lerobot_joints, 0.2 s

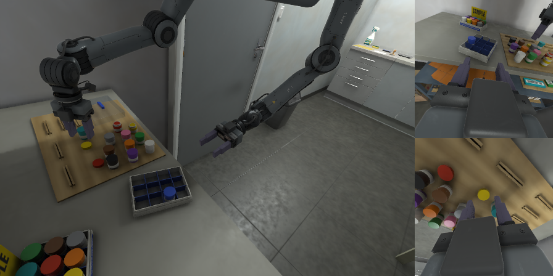R joints 10 26 50 55 -45 -77 -2, 335 -661 71, 0 0 -100, -15 -99 0, 48. L joints 27 -6 -110 43 40 3 54, 387 -229 78, 57 -80 -21, -81 -58 0, 60. Torso joints 654. Base. Camera 876 -345 527, -76 16 -63, 9 99 14
{"right_j1.pos": 9.6, "right_j2.pos": 26.2, "right_j3.pos": 50.1, "right_j4.pos": 54.6, "right_j5.pos": -44.6, "right_j6.pos": -77.2, "right_j7.pos": -1.9, "right_grip.pos": 51, "left_j1.pos": 26.7, "left_j2.pos": -6.3, "left_j3.pos": -110.1, "left_j4.pos": 43.0, "left_j5.pos": 40.3, "left_j6.pos": 2.7, "left_j7.pos": 54.4, "left_grip.pos": 64, "t1.pos": 653.7, "forward.pos": 0.0, "left.pos": 0.0, "turn_left.pos": 0.0}

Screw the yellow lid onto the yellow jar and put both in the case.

{"right_j1.pos": 9.5, "right_j2.pos": 27.2, "right_j3.pos": 47.5, "right_j4.pos": 51.2, "right_j5.pos": -42.0, "right_j6.pos": -73.9, "right_j7.pos": -2.8, "right_grip.pos": 51, "left_j1.pos": 26.7, "left_j2.pos": -6.3, "left_j3.pos": -110.1, "left_j4.pos": 43.0, "left_j5.pos": 40.3, "left_j6.pos": 2.6, "left_j7.pos": 54.4, "left_grip.pos": 64, "t1.pos": 653.7, "forward.pos": -0.1, "left.pos": -0.1, "turn_left.pos": 0.0}
